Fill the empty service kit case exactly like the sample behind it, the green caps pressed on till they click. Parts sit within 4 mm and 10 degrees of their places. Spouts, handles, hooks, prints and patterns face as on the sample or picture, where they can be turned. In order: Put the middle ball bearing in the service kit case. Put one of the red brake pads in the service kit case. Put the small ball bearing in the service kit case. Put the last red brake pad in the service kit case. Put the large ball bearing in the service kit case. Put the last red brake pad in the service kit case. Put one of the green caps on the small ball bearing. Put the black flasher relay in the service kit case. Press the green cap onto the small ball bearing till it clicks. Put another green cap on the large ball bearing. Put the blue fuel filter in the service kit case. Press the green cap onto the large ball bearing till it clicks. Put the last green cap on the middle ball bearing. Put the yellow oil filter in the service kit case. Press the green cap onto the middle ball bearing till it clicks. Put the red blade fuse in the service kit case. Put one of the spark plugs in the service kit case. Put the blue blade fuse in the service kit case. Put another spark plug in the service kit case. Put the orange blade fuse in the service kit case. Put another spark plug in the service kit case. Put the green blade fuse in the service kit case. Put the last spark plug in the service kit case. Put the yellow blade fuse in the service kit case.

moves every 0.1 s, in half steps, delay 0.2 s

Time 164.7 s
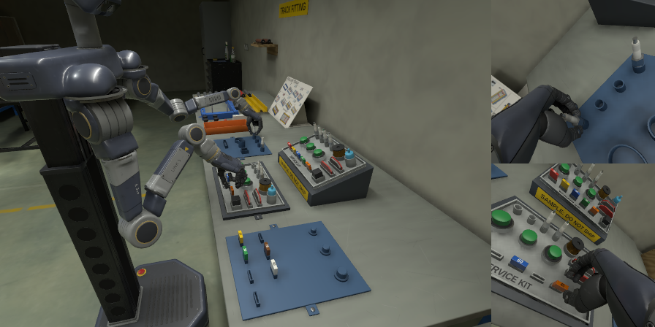C528 R486622438502600501598498518021t515529624i524565626m507565625r490539562l478539556e426620382 L510628580500600500400500501012t515468624i524440625m507442625r490460565l479460559e413589554

R508490428500498500500r500501502l501499502e451506520 Lr500500497
R510494426e454504533 Lt502488497i498508498r500500497l501499498
R510496426e466502533 L500496498r500500497l500500498
R510498426498500502500e480500526 L498482498i499509497l500500498
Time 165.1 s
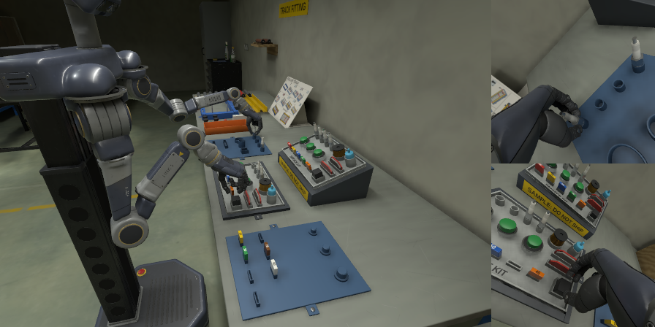C528 R489619422502600501598498519021t515529624i524565626m507565625r491540565l479539559e415621386 L510628580500600500400500501010t515467624i524440626m506443625r490460561l479460555e413589554

R510498426498498502500e493500513 L498468498t502487496r500499497l500500498
R510500428e501500496 L498458500m500505498l500499498
R508500426e506500483 L497456493t502486496i498509497
R508500426 L498452471r499499499l500499499e496488509
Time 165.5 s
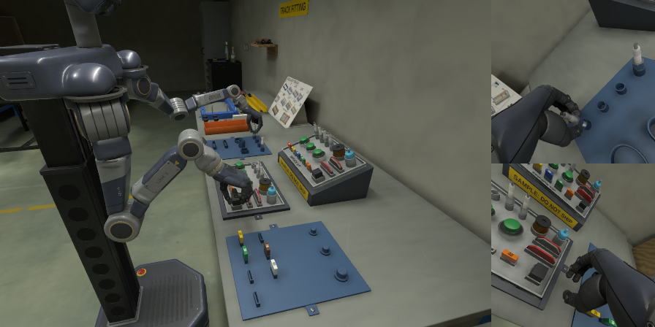C528 R491618408501600500598499520021t515529624i524565626m507565625r491540566l479539560e412621390 L510624580500600500400500501010t515467624i524440626m506443625r490460558l479460553e413588555

R510500426500498500500 L498452446t502486495l500499499e492494507
R510502426 L497460421t502485495i498510497r500498499e494506499
R510502426 L497470401i498510496m500505497e496514491
R510504428500500500500 L497480393t502484495i498511496m500506497e501518488
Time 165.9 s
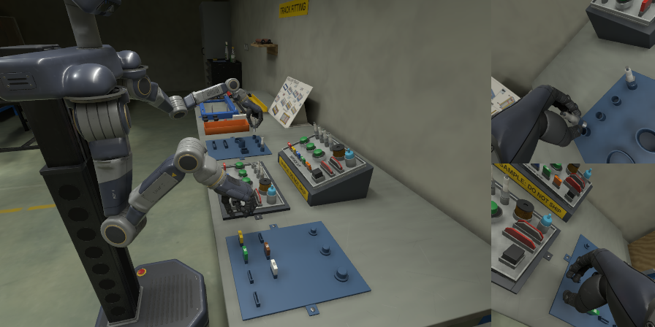C528 R494619391501600500598499521021t515529624i524565626m507565625r491540566l479539560e414621383 L510614569500600500400500501010t515466624i524440626m506443625r490458556l478458551e412586557

R509504430 L497488393e505518485
R508506436 L497492393e510518484
R508508444500498502500 L497494391e516514483
R506512456 L497496391e520514482
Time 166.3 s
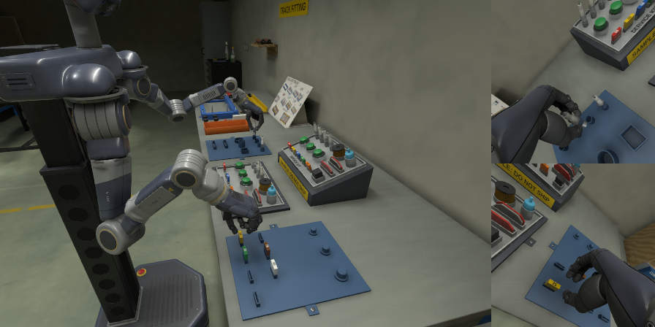C528 R496620376501600500598499521021t515529624i524565626m507565625r491540566l479539560e415620376 L509611546500600500400500501010t515466624i525440626m506443624r490457556l478458551e413590554

R503512468 L497498393e525512481
R502512482 L499500393e529510478
R499512494 L497502393e532508476
R498508500 L497504393e537508473
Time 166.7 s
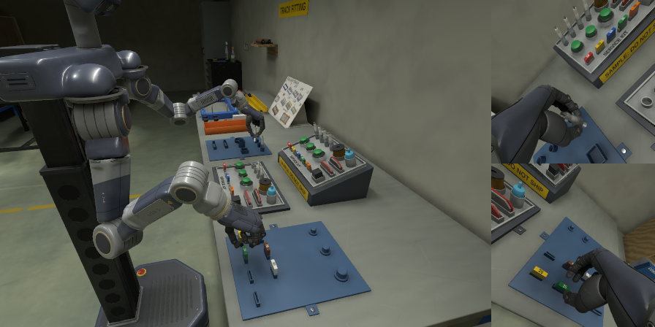C528 R498622369500600500598500522021t515529624i524565626m507565625r491540566l479539560e415619373 L509610525500600500400500501010t515466624i525440626m506443624r490457556l478458551e416592550

Re504504511 L497506395e539506472
L497510395e540506468
L498516399498500500500e539506463
L497524413e530510466
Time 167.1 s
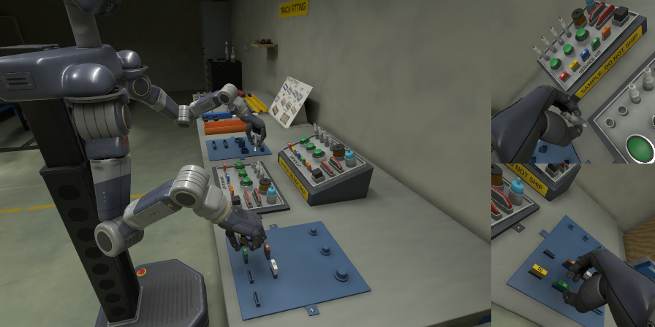C528 R498624368500600500598500522021t515529624i524565626m507565625r491540566l479539560e415619375 L509612502500600500400500501010t515466624i525440626m506443624r490457556l478458551e424594545

L496530434e521512472
L498530461500500498500i497511496m500505498e506512481
L499526485
L498514498
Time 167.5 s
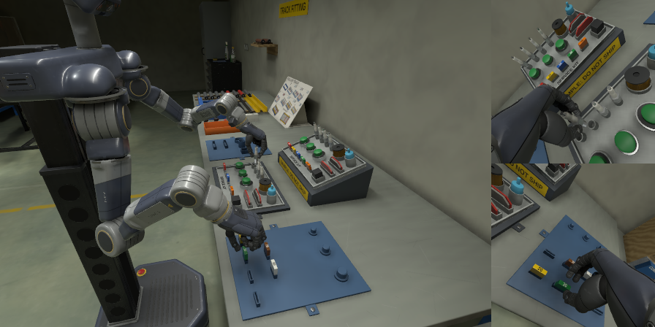C528 R498624368500600500598500522021t515529624i524565626m507565625r491540566l479539560e415620376 L509617485500600500400500501010t515466624i525440626m506443624r490457556l478458551e431596537

hold
hold
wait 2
R498498502 L497500503
R497498503
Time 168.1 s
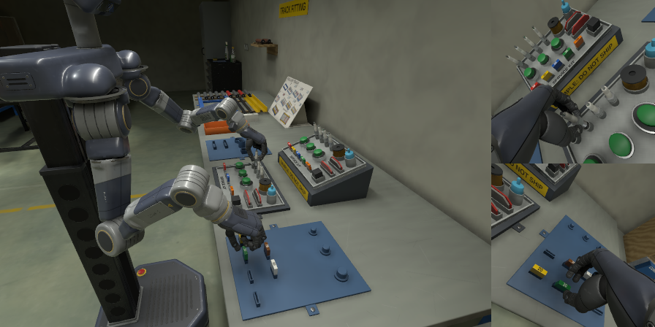C528 R498624368500600500598500522021t515529624i524565626m507565625r491540566l479539560e415620376 L509620484500600500400500501010t515466624i524440626m507443625r490457556l478458551e430597536

hold
L498498502
hold
hold
R500504502 L498502502496498499500
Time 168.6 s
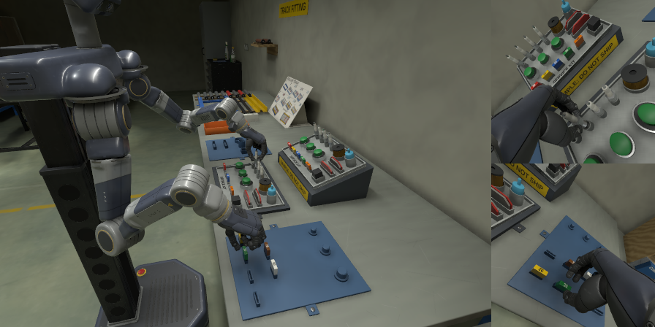C528 R498624369500600500598500522021t515529624i524565626m507565625r491540566l479539560e415620376 L509620484500600500400500501010t515466624i524440626m507443625r490457556l478458551e430598536

R499510504 L498508502494496499500
R499514504 L497518503497496497500
R500516500 L497524503
R498514500 L498522500
R498514500e499504524 L498518500
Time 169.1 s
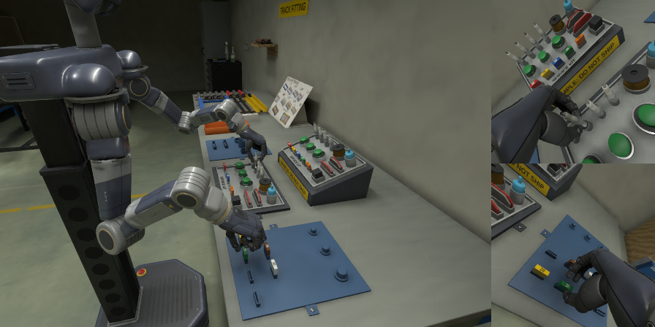C528 R498626369500600500598500522021t515529624i524565626m507565625r491540566l479539560e414620379 L509623485502600497400502498010t515466624i524440626m507443625r490457556l478458551e427600535

R498510500e501504523 L498512500
R498506502e499502512 L498508502
Re497502503 L498504502
R498500500
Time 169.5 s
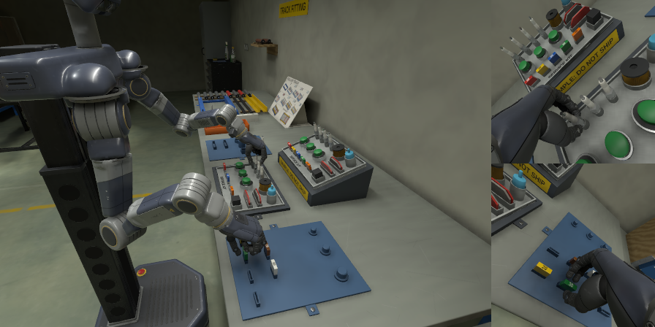C528 R498629369500600500598500522021t515529624i524565626m507565625r491540566l479539560e414621383 L509627484502600497400502499010t515466624i524440626m507443625r490457556l478458551e425602535

hold
hold
R498500500t500504500i500495500m500496500 L498500500t502488496i499509497m499503499
R498502500i500494500 L498502500t501496499i500503499m500501500
